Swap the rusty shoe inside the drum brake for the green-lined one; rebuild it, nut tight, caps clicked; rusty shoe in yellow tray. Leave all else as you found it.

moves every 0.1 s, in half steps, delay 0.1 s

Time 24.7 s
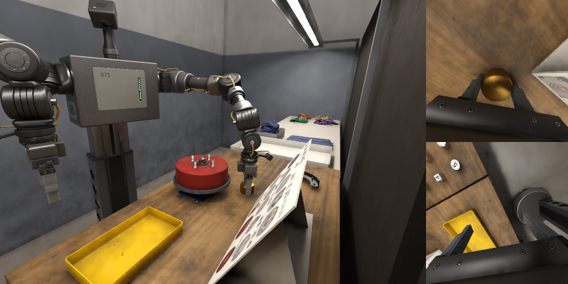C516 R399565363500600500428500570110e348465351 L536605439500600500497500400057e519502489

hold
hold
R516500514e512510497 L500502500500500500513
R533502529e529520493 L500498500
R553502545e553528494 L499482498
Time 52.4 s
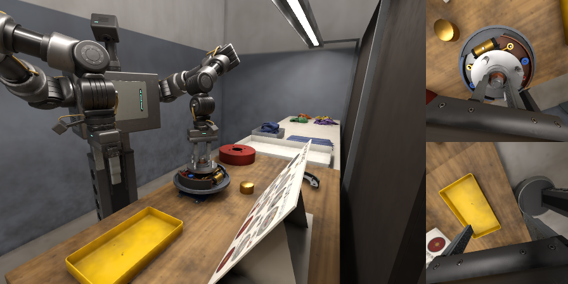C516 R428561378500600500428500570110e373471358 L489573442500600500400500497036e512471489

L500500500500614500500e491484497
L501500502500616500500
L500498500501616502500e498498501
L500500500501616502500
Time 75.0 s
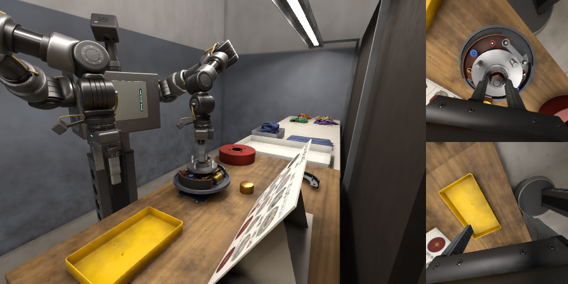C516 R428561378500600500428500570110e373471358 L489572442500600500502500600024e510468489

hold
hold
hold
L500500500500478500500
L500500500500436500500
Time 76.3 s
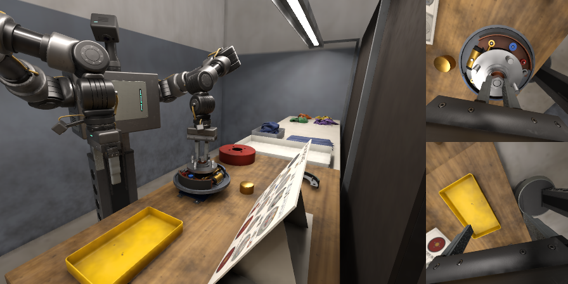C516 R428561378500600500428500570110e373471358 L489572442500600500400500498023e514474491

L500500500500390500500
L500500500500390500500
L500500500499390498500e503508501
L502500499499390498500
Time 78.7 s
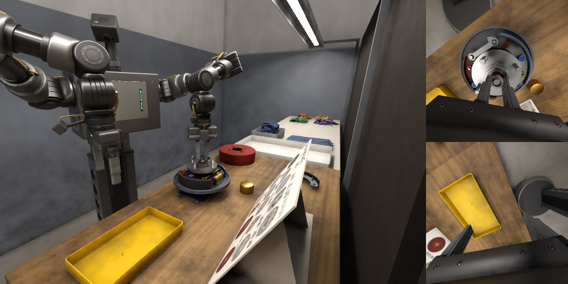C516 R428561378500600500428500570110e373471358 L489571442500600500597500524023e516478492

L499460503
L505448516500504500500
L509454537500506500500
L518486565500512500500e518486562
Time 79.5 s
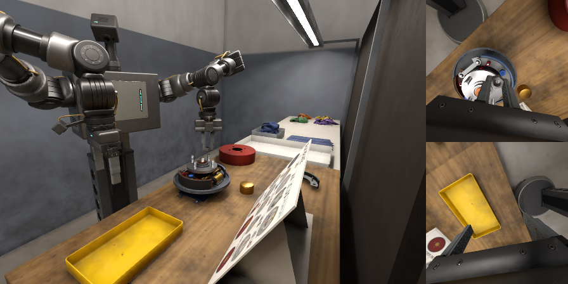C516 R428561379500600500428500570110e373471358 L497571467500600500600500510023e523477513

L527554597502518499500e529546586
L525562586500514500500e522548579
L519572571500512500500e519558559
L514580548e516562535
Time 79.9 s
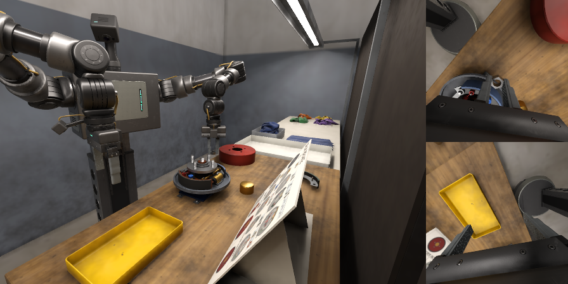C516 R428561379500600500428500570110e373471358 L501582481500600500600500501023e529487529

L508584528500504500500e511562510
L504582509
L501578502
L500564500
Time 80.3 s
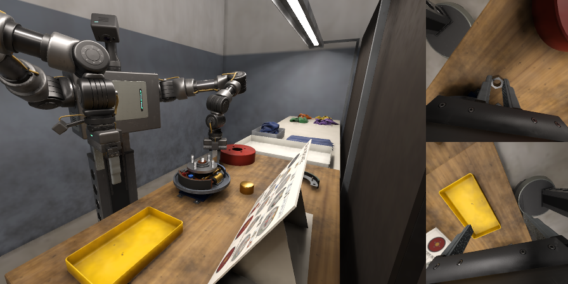C516 R428561378500600500428500570110e373471358 L502599485500600500600500499023e531499529

L500546500
L500524500
L500508500
hold
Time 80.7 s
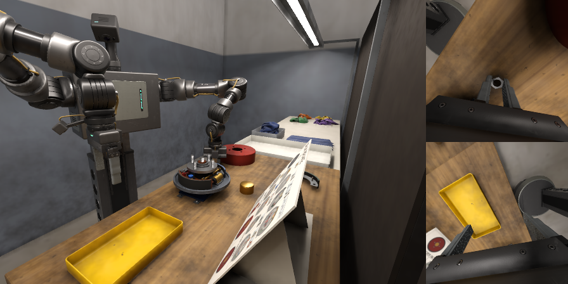C516 R428561379500600500428500570110e373471358 L503605485500600500600500499023e531504528

hold
L500500500500500500513
hold
hold
hold
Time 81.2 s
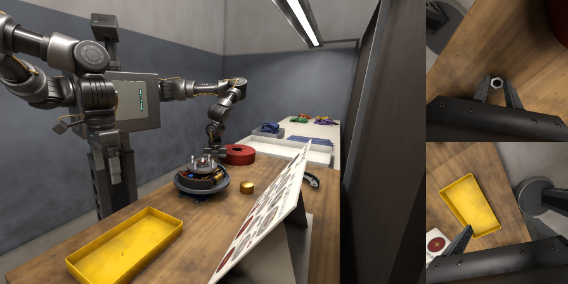C516 R428561379500600500428500570110e373471358 L503605485500600500600500499036e531504528

L498488501
L498466501
L500438500
L501414497
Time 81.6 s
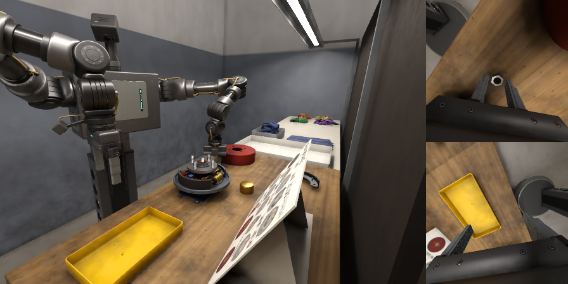C516 R428561378500600500428500570110e373471358 L503597485500600500600500499036e531500530

L499398498e487422513
L499388498
L495392484
L487402458
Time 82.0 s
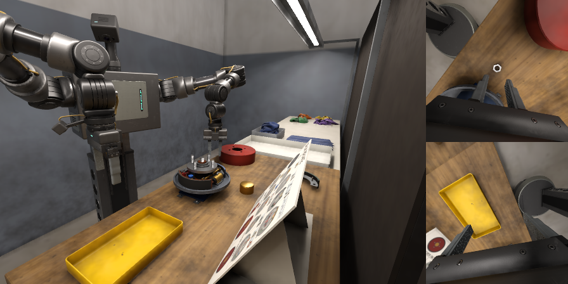C516 R428561379500600500428500570110e373471358 L502578484500600499600500499036e528485534

L479426430502500499506
L473458406
L467482390e477474386
L465494387e471482385
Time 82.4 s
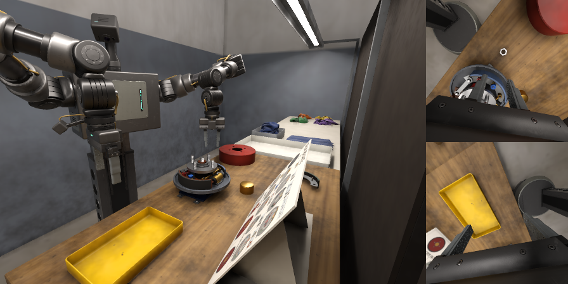C516 R428561378500600500428500570110e373471358 L497567467501600500600499499042e524476516

L467496393
L469496401
L474496419
L483498440
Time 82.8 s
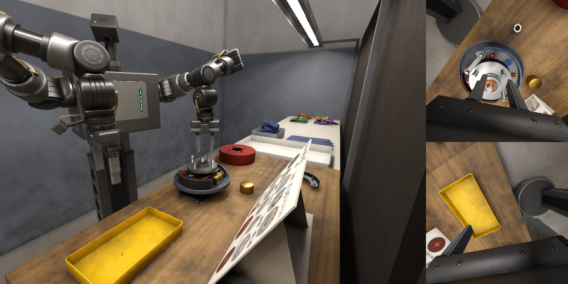C516 R428561378500600500428500570110e373471358 L491567447501600501600499499042e517475497

L488498463
L495500484
hold
L501500502
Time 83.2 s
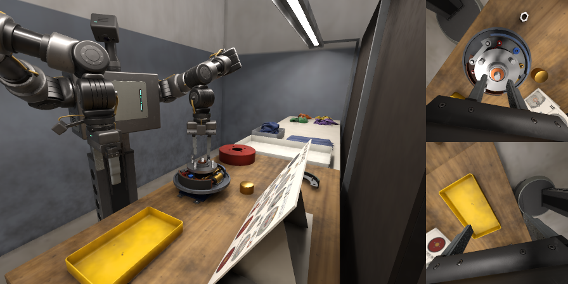C516 R428561379500600500428500570110e373471358 L489566442501600500600499499042e515475492

hold
L500502500
L500518500
L501536502499500503500
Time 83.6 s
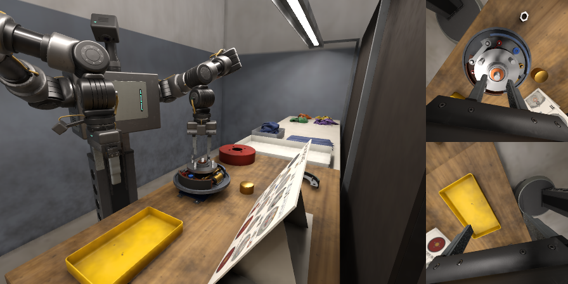C516 R428561378500600500428500570110e373471358 L489569442500600500600500499042e515476492

L501542502
L503536501500500500500e505520492
L500522500e500508493
hold
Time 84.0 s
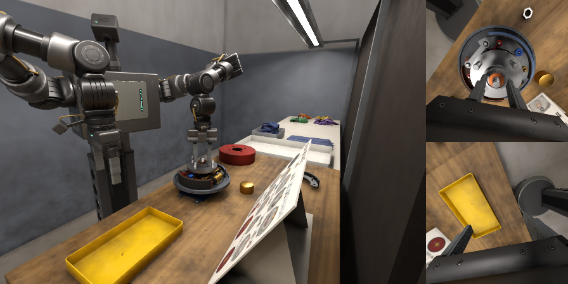C516 R428561378500600500428500570110e373471358 L489575442500600500600500499042e517480491

hold
hold
L500502500500500500460
L500502500500500500460
L500502500500500500460
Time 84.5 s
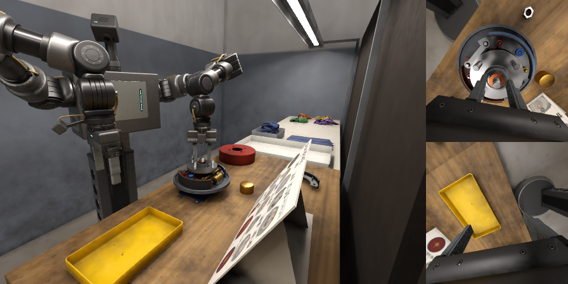C516 R428561379500600500428500570110e373471358 L489575442500600500600500499034e516480491

hold
hold
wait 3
L500482500
L500460500
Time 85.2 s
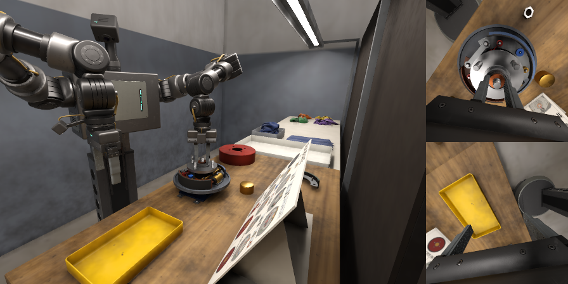C516 R428561378500600500428500570110e373471358 L489573442500600500600500499031e516480491

L501438494500502500500
L502432484500506500500
L507450455500516500500
L512478423500524500500e465484449
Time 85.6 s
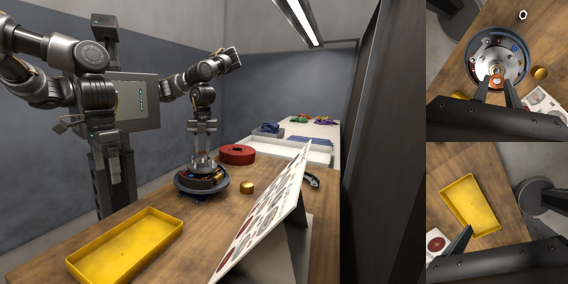C516 R428561379500600500428500570110e373471358 L490562437500600500600500491031e514473492

L514508400500530500500e457502426
L517524394500534500500
L517534394499536498500
L517534394497536499500
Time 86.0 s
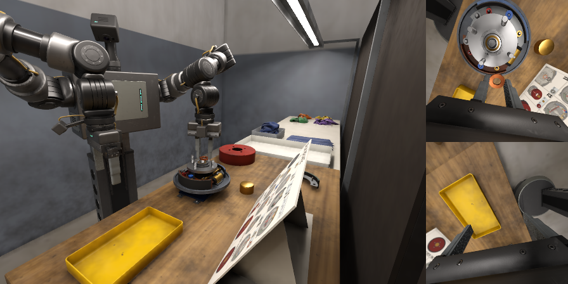C516 R428561378500600500428500570110e373471358 L493565418499600501596501471031e504475475

L514542400497534499500
L514552408499530498500
L512570426499524498500
L508584450499516498500
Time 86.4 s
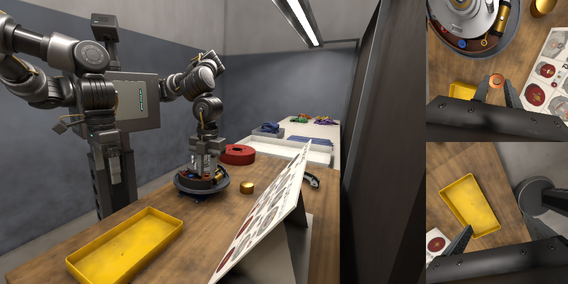C516 R428561378500600500428500570110e374471358 L495575400499600501588501452031e491486459

L504596473
L503598491
L500594500
L499588503e500570493
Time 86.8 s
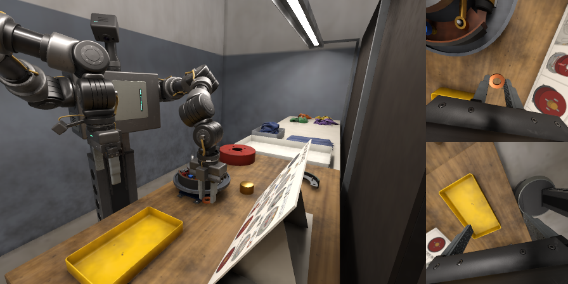C516 R428561379500600500428500570110e373471358 L496594396499600501586501449031e488501454

L498570501499502498500e500564496
L500548500
L500524500
L501508502
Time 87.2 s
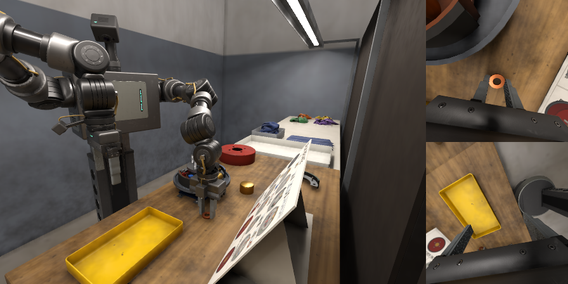C516 R428561378500600500428500570110e373471358 L496605396500600500586500448031e488510453

hold
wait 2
L500502500500500500511
hold
hold
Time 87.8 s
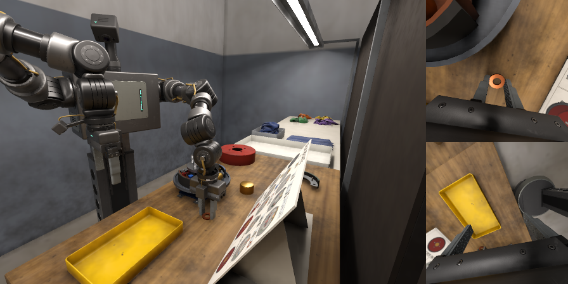C516 R428561379500600500428500570110e373471358 L496605396500600500586500448040e488510453

hold
hold
hold
L498486501
L498464501
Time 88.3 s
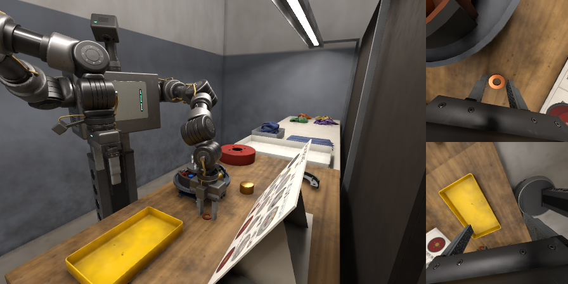C516 R428561378500600500428500570110e373471358 L496605396500600500586500448042e488510453

L500436500
L502412499
L501394502
L500386504
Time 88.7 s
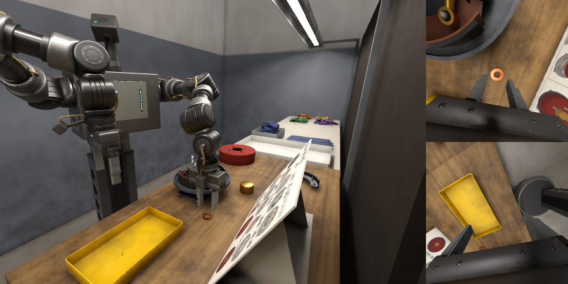C516 R428561378500600500428500570110e373471358 L496589396500600500586500448042e490498455

L497390521501508502500
L493404548501522502500
L488430577500538500532e554420572
L485462602500550500500
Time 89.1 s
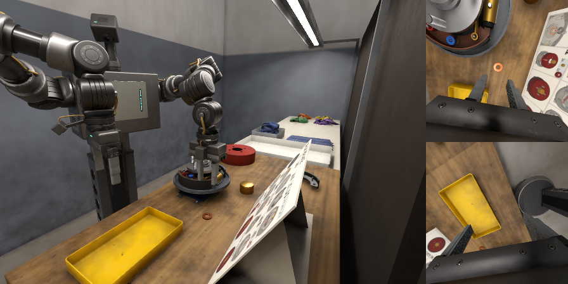C516 R428561378500600500428500570110e373471358 L495569404500600500578499437042e497482464

L482484616501556502500
L481494619501558502500
L482496612501556502500
L483498606503552501500
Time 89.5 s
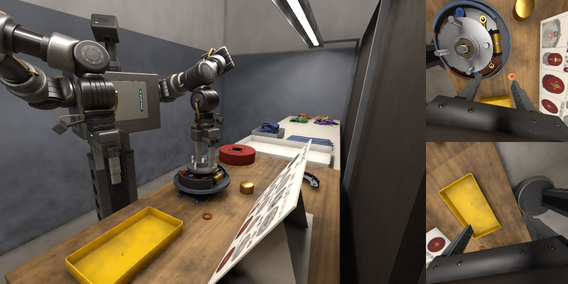C516 R428561379500600500428500570110e373471358 L492567427500600499548499412074e509475483

L485498591503544501500e528478563
L488500570501534502500
L494500542501520502500
L497502518
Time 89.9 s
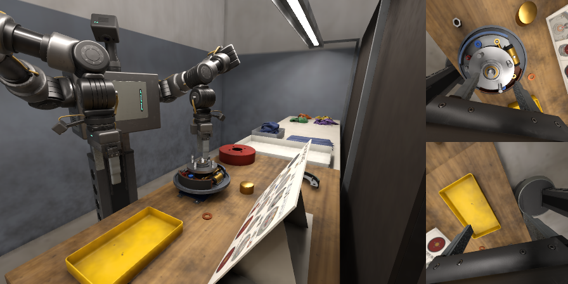C516 R428561379500600500428500570110e373471358 L489566442500600499526499403074e514472493

hold
hold
L498500501500502500500
hold
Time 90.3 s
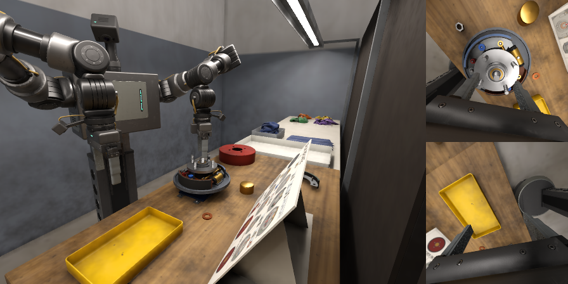C516 R428561378500600500428500570110e373471358 L489567442500600500525500403074e514472493

hold
L500514500
L500530500
L500542500
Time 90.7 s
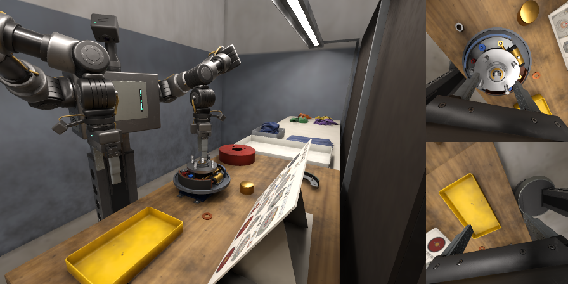C516 R428561379500600500428500570110e373471358 L489569442500600500524500403074e515474492

L500542500
L498538501
L498530501
L500518500
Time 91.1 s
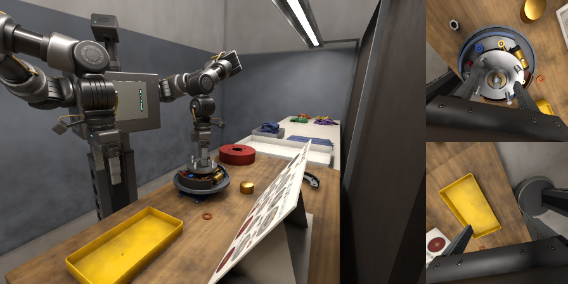C516 R428561378500600500428500570110e373471358 L489576442500600500524500403074e516479490

L500506500
hold
L500500500500500500460
L500500500500500500460
